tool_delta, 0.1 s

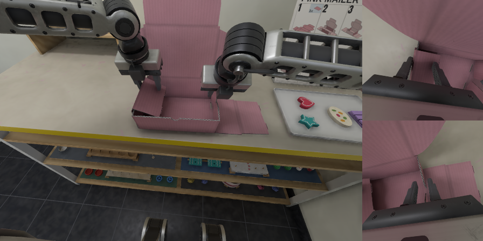R 107 292 355, 2 86 51, 100 1 -6, 26. L -102 293 393, 7 96 26, 99 -5 -10, 50. Base. Head 5 50. Camera 369, 0 77 64, 100 0 0

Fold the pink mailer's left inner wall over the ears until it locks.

R502500489498497508500 L500500501500500500499 B500500500 E501499
